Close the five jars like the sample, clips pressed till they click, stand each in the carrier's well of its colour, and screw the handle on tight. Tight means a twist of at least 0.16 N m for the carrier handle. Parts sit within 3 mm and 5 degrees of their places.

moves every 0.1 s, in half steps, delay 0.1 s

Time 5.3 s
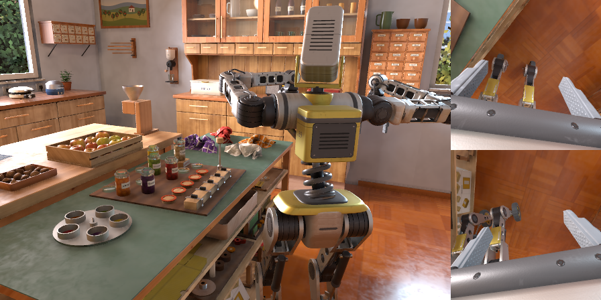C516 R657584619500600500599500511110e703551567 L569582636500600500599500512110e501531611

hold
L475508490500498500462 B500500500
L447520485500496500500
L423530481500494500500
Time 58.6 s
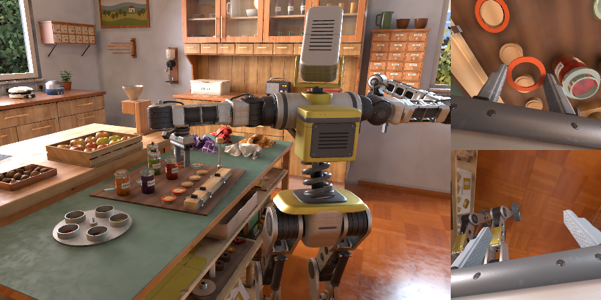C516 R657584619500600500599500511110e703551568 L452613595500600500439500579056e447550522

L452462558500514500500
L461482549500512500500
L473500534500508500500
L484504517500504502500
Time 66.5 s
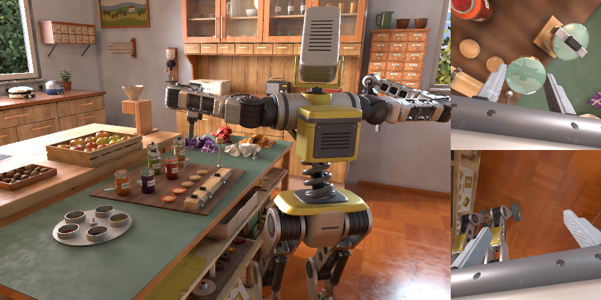C516 R648584627500600500598500521110e699551580 L452597639490599499489500599057e451542567

B500500539
B500500522
R502500498 L502500502
hold
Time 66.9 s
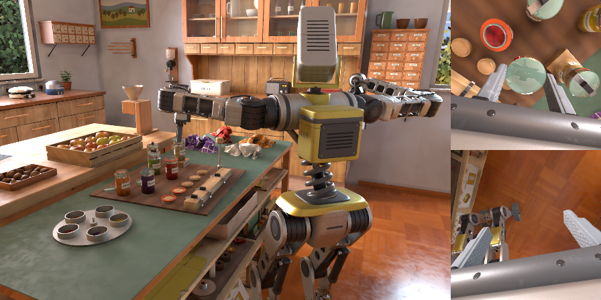C516 R640584632500600500596500529110e695549590 L445597628490599499481500598057e449542557

L502500502
hold
hold
hold
L492504477
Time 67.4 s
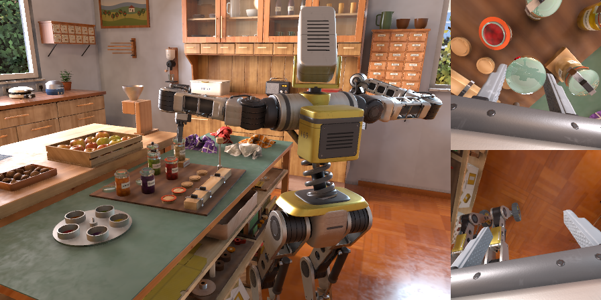C516 R641584632500600500596500528110e695551590 L445597629490599498482500598057e449542558

L482510452
L476516433
L474518429498498500500
L479520442
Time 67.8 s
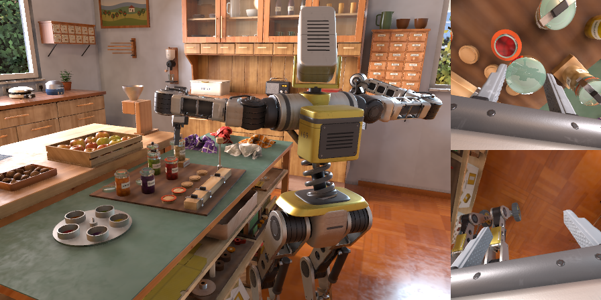C516 R641584632500600500596500528110e695551590 L442599620490599499482499598057e446543549

L486520460
L492514481500500500500
hold
L500500498
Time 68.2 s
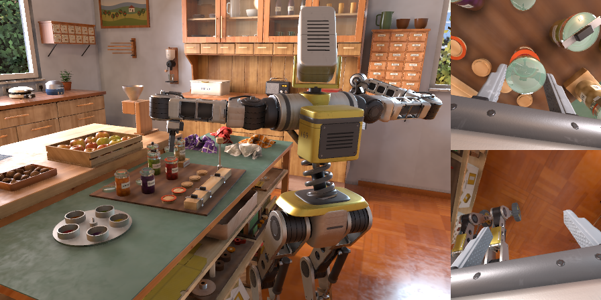C516 R641584632500600500596500528110e695551590 L438603611490599498481500598057e445545540

hold
L500502500
L500520500
L502540500
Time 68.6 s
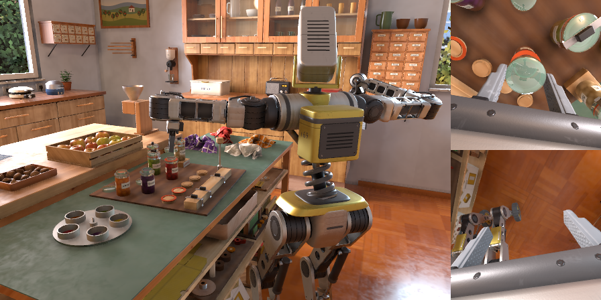C516 R641584632500600500596500528110e695551590 L438603610490599498481500598057e445545540

L500540500
L500530500
L500520500
L500512502
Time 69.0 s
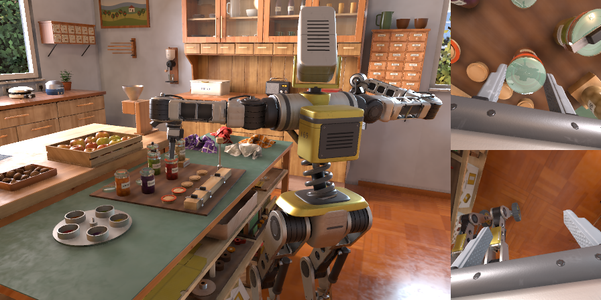C516 R641584632500600500596500528110e695551590 L439611610490599498481500598057e445547540

L500506500
hold
hold
L500500500500500500515
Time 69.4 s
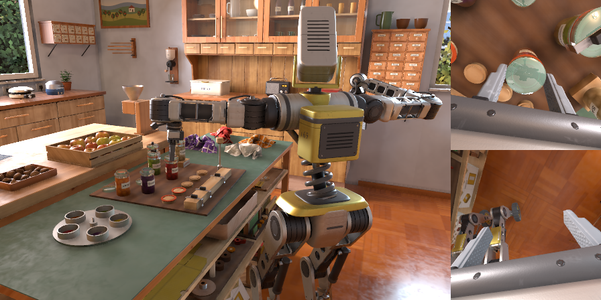C516 R641584632500600500596500528110e695551590 L439613611490599498481500598057e445548540

L500500500500500500514
hold
hold
L500490500
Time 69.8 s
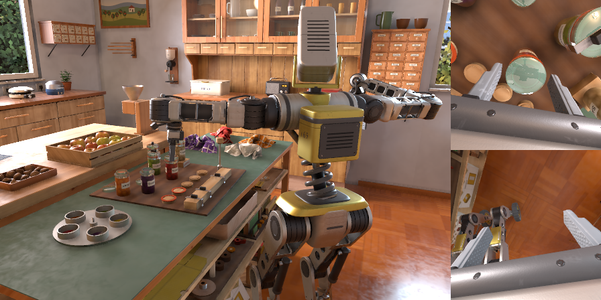C516 R641584632500600500596500528110e695551590 L439613611490599498481500598071e445548540

L502470498
L518462496500506498460
L543470490500514498460
L566486484498520496487e499492484
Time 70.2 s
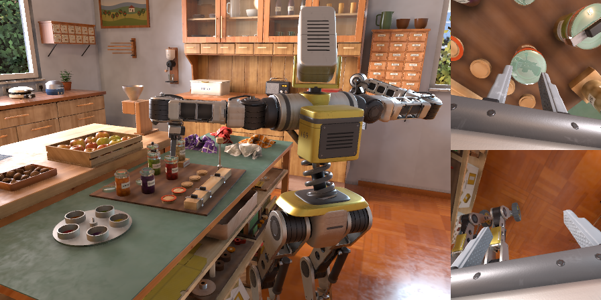C516 R641584632500600500596500528110e695551590 L442607610490600499484500599031e444547539

L584502480501524494500e499494486
L593516476501526494500
L593524476499528494500
L591526476499528494500
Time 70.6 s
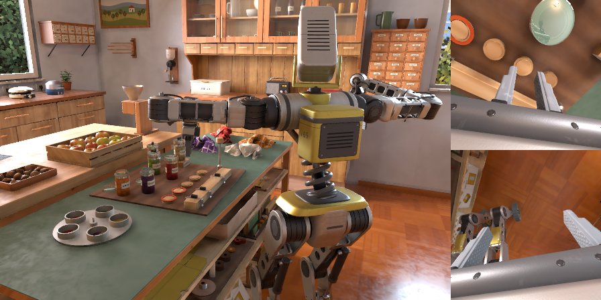C516 R641584632500600500596500528110e695551590 L460608605494600500503500600028e444546536

L591528476499526494500
L588526478499526494500
L584526478499526494500
L570526480499520494500
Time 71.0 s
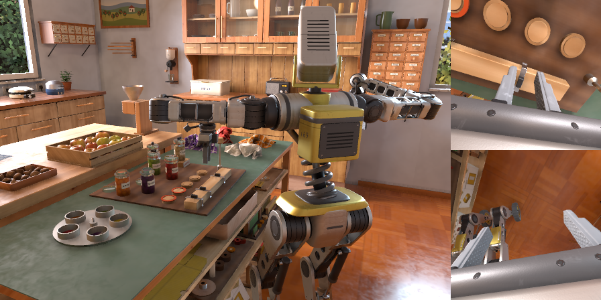C516 R641584632500600500596500528110e695551590 L480614600498600500523500597028e444548538

L549526487498514496500e500504522
L529520495500508498500e501500516
L510508499e499500506
Le500498500
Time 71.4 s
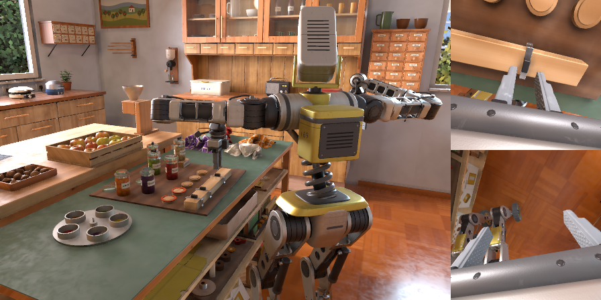C516 R641584632500600500596500528110e695551590 L490619598500600500532500595028e445549543

hold
hold
L498522500
L498542500
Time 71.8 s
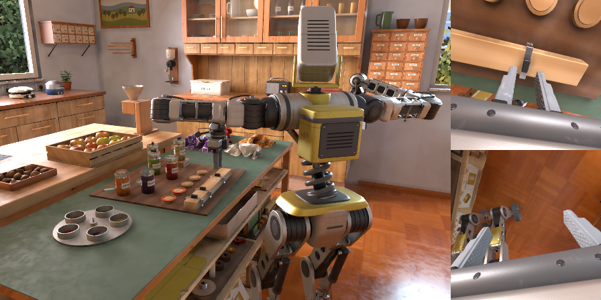C516 R641584632500600500596500528110e695551590 L489619598500600500532500595028e445549543

L500544500
L500532500
L500518500
hold
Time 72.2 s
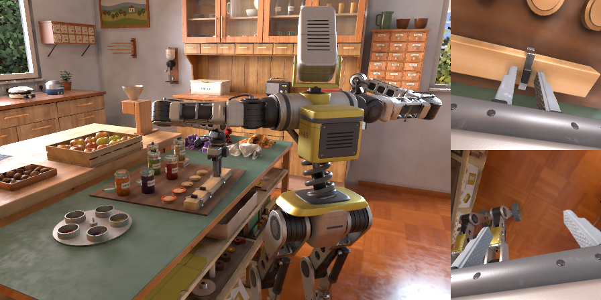C516 R641584632500600500596500528110e695551590 L489628598500600500532500595028e445551544

L500500500
L500500500500500500472
hold
hold
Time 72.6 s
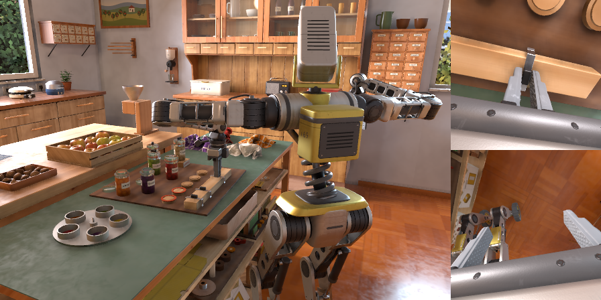C516 R641584632500600500596500528110e695551590 L489628598500600500532500595011e445552545

hold
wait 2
L500472500
L496446502
L480438504498506500500
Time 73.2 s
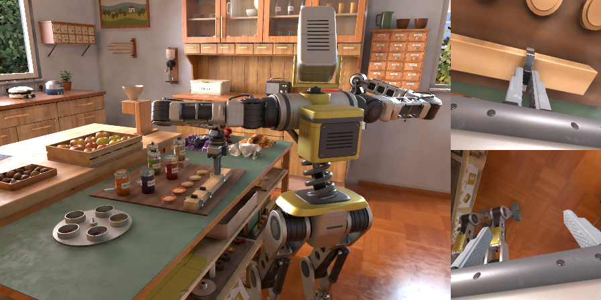C516 R641584632500600500596500528110e695551590 L489624598500600500532500595011e445551544

L457440510498514500500
L432444518500520500500
L418450522500524500500
L411452524500526500500
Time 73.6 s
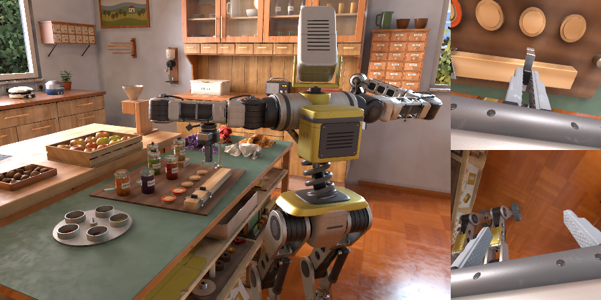C516 R641584632500600500596500528110e695551590 L478611601500600500543500590011e444548538

L409452524500528502500
L409456524500528502500
L407462524500528500500e502488504
L407474526500528500500e501488510
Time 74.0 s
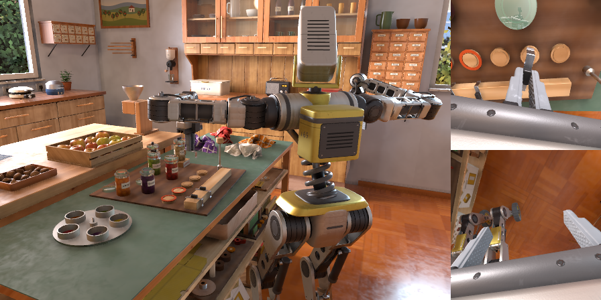C516 R641584632500600500596500528110e695551590 L458601606501600500561500579011e444546535

L411484524500526502500e502490520
L430496520500522502500
L453506514500516502500
L477508506
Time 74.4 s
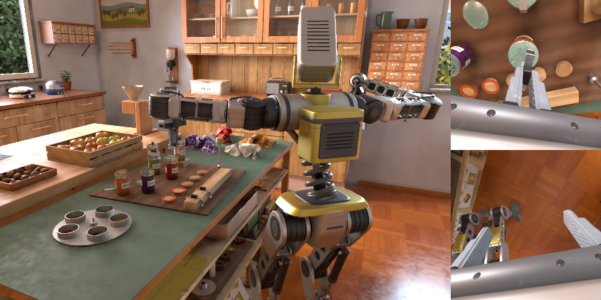C516 R641584632500600500596500528110e695551590 L440598610501600500574500567011e445544538

L494504501
hold
L500500500
L500502500
L500512500
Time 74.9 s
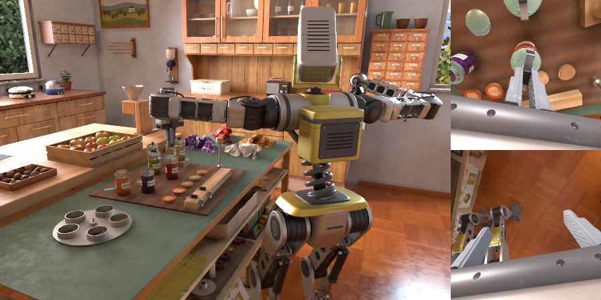C516 R641584632500600500596500528110e695551590 L438599611500600499575500566011e445544539

L502526500502500500500
L502536498
L500538498
L500534500
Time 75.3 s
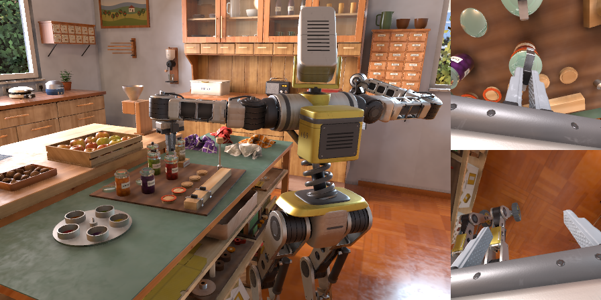C516 R641584632500600500596500528110e695551590 L439605611500600500575500566011e445546539

L500528500
L500520500
L500512500
hold
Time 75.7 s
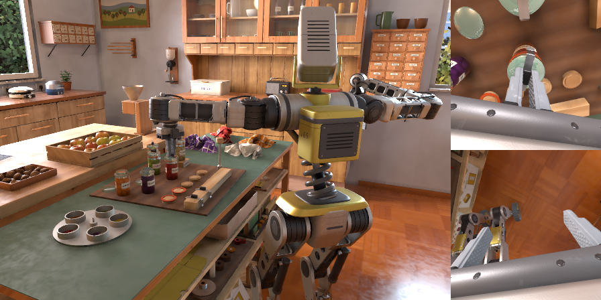C516 R641584632500600500596500528110e695551590 L439610611500600500575500566011e444547539

hold
L500502502
L500494502
L500486500
L500478500
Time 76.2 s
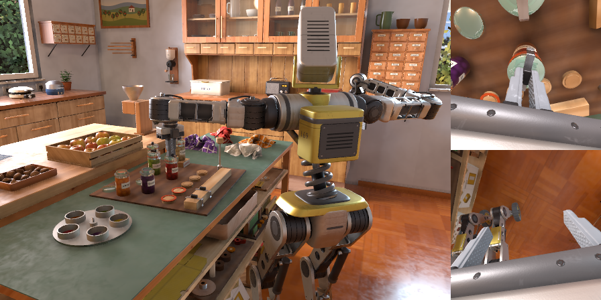C516 R641584632500600500596500528110e695551590 L439610611500600500575500566011e445547539

hold
L500492502
hold
hold
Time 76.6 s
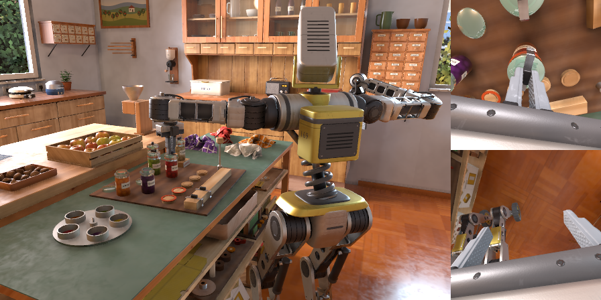C516 R641584632500600500596500528110e695551590 L438607611500600500575500566011e444547539

L502506500
L500514500
L500514500
L500508500500500500515
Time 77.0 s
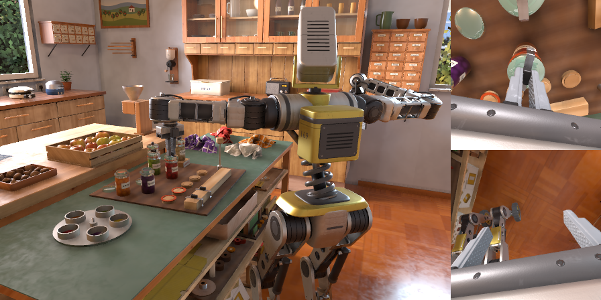C516 R641584632500600500596500528110e695551590 L438609611500600500575500566011e444547539

hold
hold
hold
L500498498
L502478496
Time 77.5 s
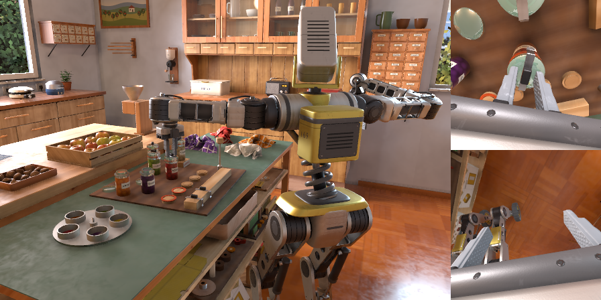C516 R641584632500600500596500528110e695551590 L439610611500600500575500566026e445547539

L503458488500502500540
L512466461500506500540
L520488434500508500529
L526514416500510500500
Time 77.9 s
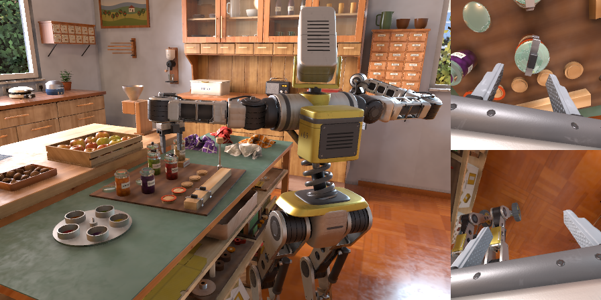C516 R641584632500600500596500528110e695551590 L441604605500600500577500564072e444546535

L528538410500510500500
L528554410498510500500
L526558414498510500500
L526560416500510498500
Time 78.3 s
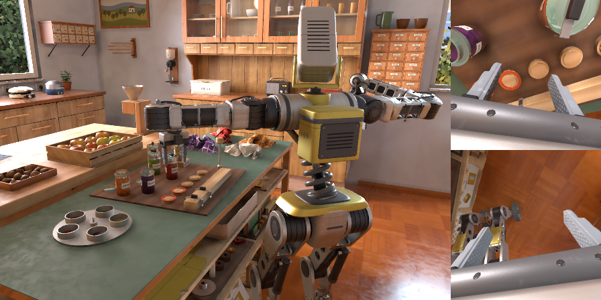C516 R641584632500600500596500528110e695551590 L447612585499600500582501557072e446550516

L525558422500510498500e527508430
L518548441500508500500e523508452
L511538463
L506522482500502500500
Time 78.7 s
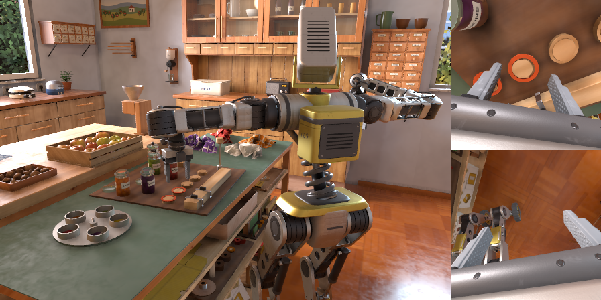C516 R641584632500600500596500528110e695551590 L451624570500600501585500552072e451551501

hold
hold
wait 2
L500522500498500498500
L500540498
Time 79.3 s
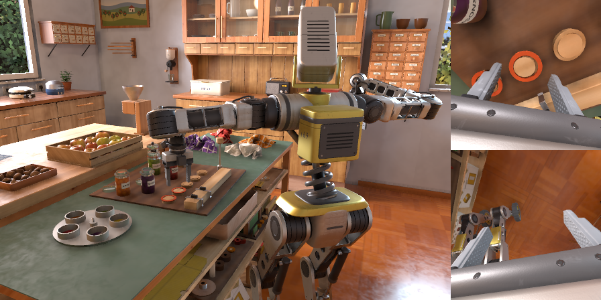C516 R641584632500600500596500528110e695551590 L452626569500600501586500551072e452551499

L500536498
L500520498
L500508500
hold
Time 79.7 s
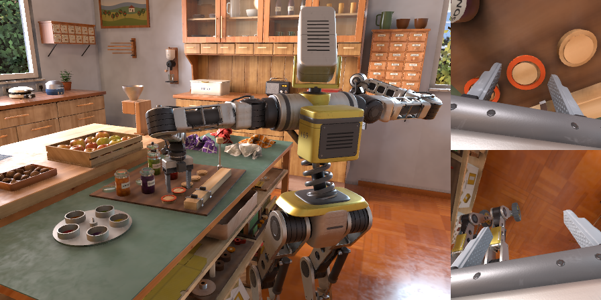C516 R641584632500600500596500528110e695551590 L452633569500600500586500551072e451551502

hold
L500500500500500500482
hold
hold
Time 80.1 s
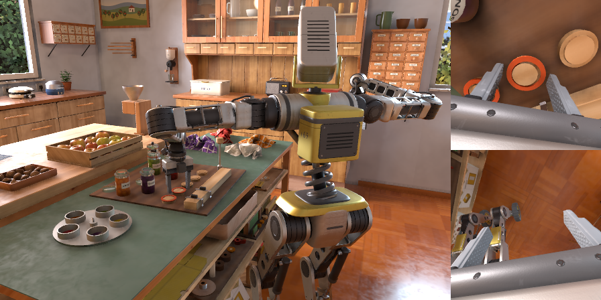C516 R641584632500600500596500528110e695551590 L452633569500600500586500551056e450551502

hold
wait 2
L500474502
L496448504
L477430506
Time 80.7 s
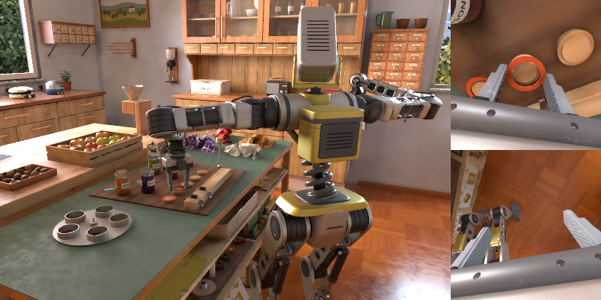C516 R641584632500600500596500528110e695551590 L451627569500600500586500551056e451551500

L459420508
L445420513e500508504
L434428514
L424446517
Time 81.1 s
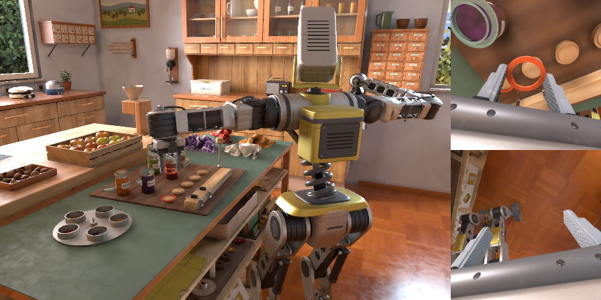C516 R641584632500600500596500528110e695551590 L440610572501600500586499551056e451552500

L420464519
L434484516
L453500510
L476504504
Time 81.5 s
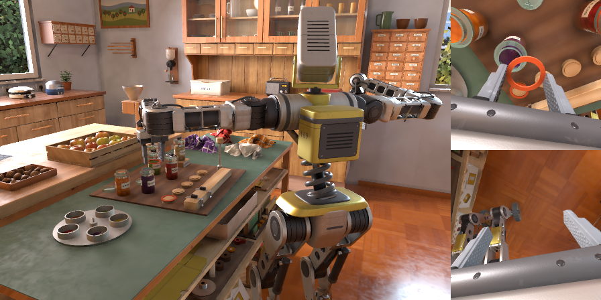C516 R641584632500600500596500528110e695551590 L425606575501600500586499551056e449550507

hold
hold
L500500500
L498500500
L489504493500498502500
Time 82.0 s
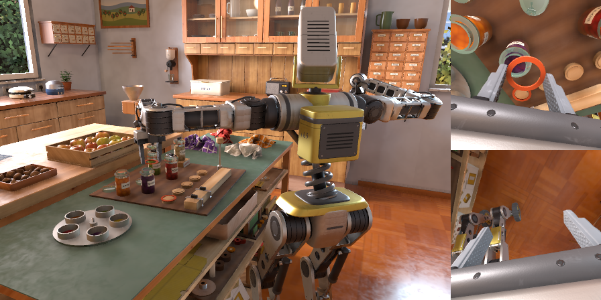C516 R641584632500600500596500528110e695551590 L425606575501600500586500551056e448550507

L481510486
L481514486
L489516491
L496520496
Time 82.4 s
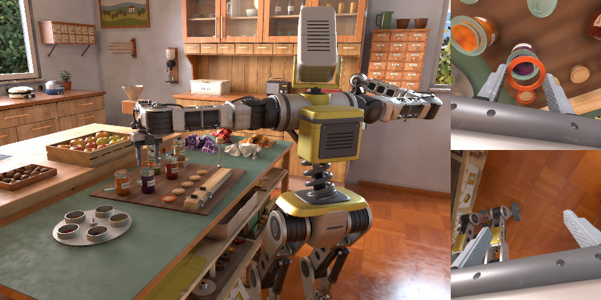C516 R641584632500600500596500528110e695551590 L421608573500600500585500552056e449550506

L498522498
L498518500
L500512502
L502510502
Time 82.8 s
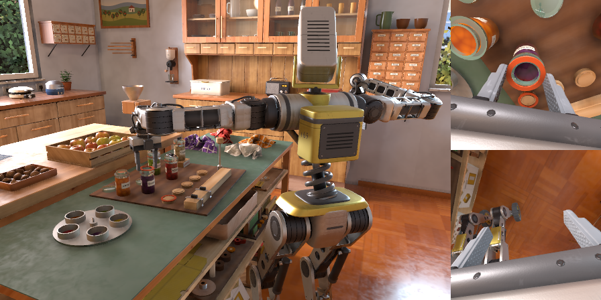C516 R641584632500600500596500528110e695551590 L421612572500600500585500552056e449550506

L500510500
hold
L500502500
hold
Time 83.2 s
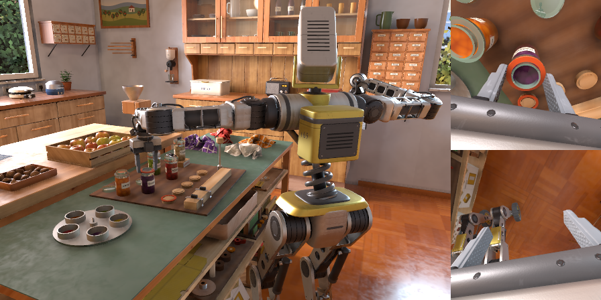C516 R641584632500600500596500528110e695551590 L421614572500600500585500552056e449550506

hold
L500500500500500500514
hold
hold
hold
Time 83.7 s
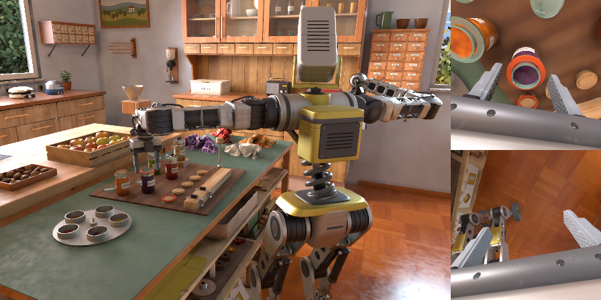C516 R641584632500600500596500528110e695551590 L421614572500600500585500552070e449550506

L500498500
L500480502
L495462510500498500503
L485468533500494500500
L475490554500490500500
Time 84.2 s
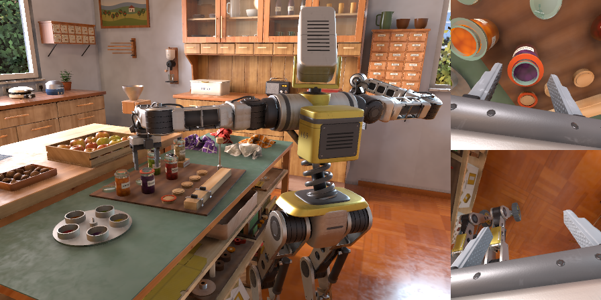C516 R641584632500600500596500528110e695551590 L420610573500600500585500553073e449550507

L468522567500486500500
L467548571500484500500
L470562565500486502500e488500585
L473566558500488502500e493502580
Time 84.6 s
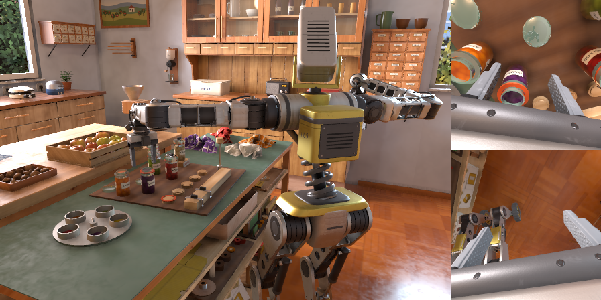C516 R641584632500600500596500528110e695551590 L414613587500600500579500561073e445550523

L478558542502492502500
L486544525502496502500
L495524510
hold
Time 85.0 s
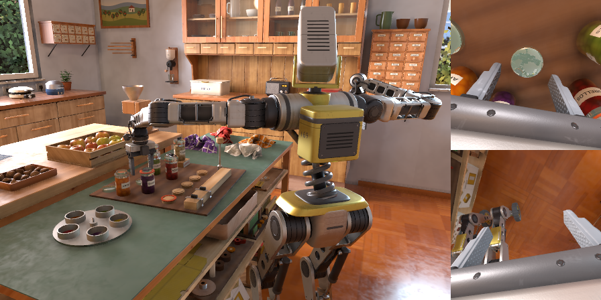C516 R641584632500600500596500528110e695551590 L409626596500600500575501566073e444551536

hold
L498500500
hold
hold
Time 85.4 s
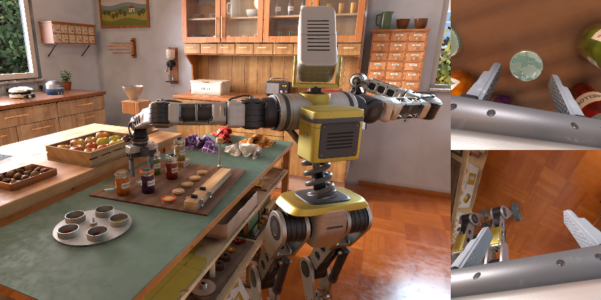C516 R641584632500600500596500528110e695551590 L409627597499600500575501566073e444551537

L502522500500500498500
L502542500
L500542500
L500532500
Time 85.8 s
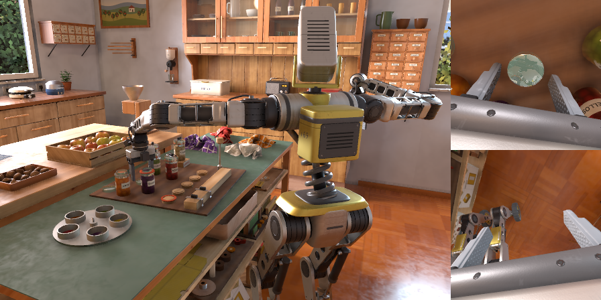C516 R641584632500600500596500528110e695551590 L409633597500600500575500566073e445553539

L500518500
L500506500
hold
L500500500500500500479
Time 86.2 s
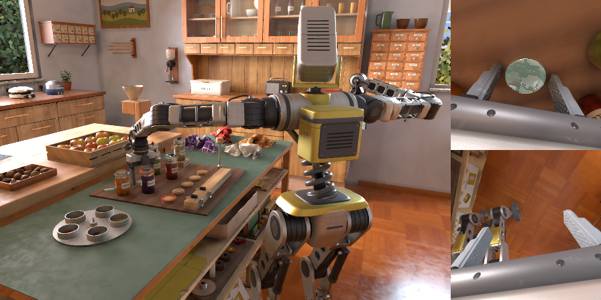C516 R641584632500600500596500528110e695551590 L409636597500600500575500566073e445554540

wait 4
L500498500500500500494
hold
hold
hold
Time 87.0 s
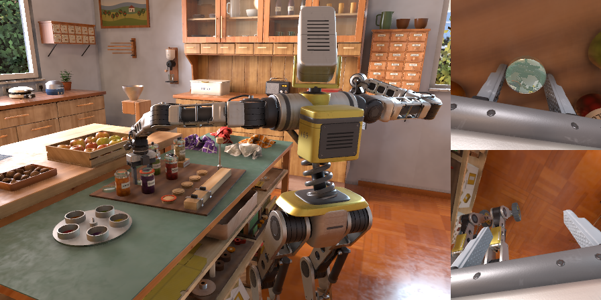C516 R641584632500600500596500528110e695551590 L409636597500600500575500566057e445554540

L500472498
L503442494
L510418483
L515406469
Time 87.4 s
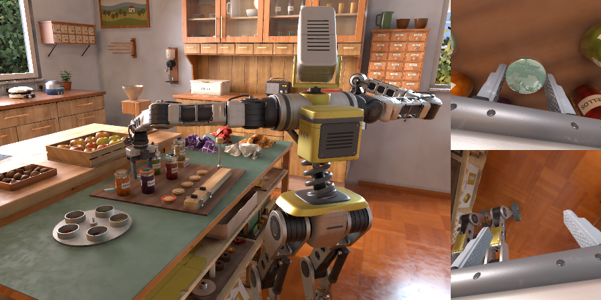C516 R641584632500600500596500528110e695551590 L410627596500600500575500566057e444552537

L520406456
L525414446
L532434433
L537456423
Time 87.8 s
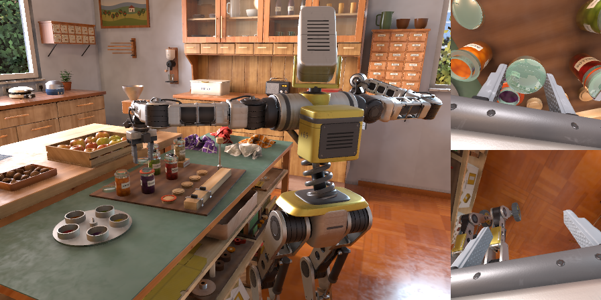C516 R641584632500600500596500528110e695551590 L415607585499600501575500566057e445549522

L532480433
L523496452
L512502475498500498500e510508477
Le505506494
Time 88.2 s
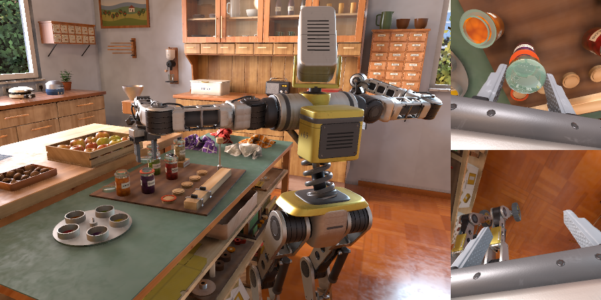C516 R641584632500600500596500528110e695551590 L421603573500600500575500566057e449550507

hold
hold
L500522500
L498542500
